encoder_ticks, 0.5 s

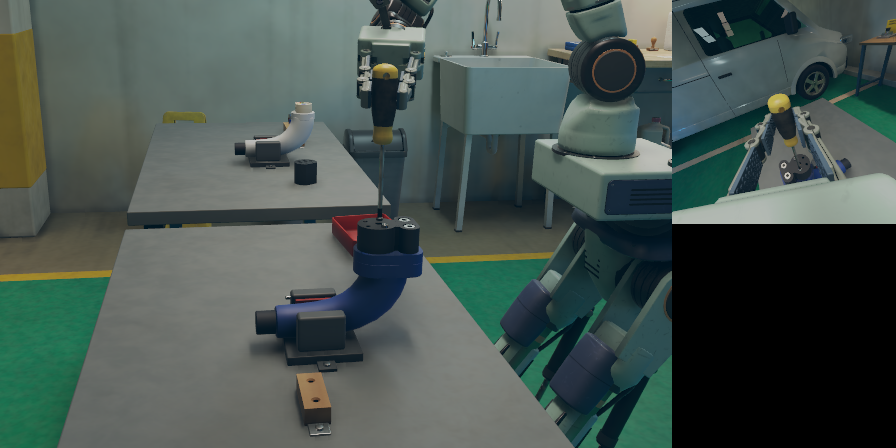R joints 12 19 17 126 94 62 36, 477 283 337, 26 93 -26, 97 -26 1, 32. Torso joints 345. Base. Camera 689 1253 476, -15 -94 -30, -99 15 2
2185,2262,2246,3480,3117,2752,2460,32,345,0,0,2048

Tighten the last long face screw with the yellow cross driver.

2184,2290,2243,3374,2985,2811,2559,0,345,0,0,2048
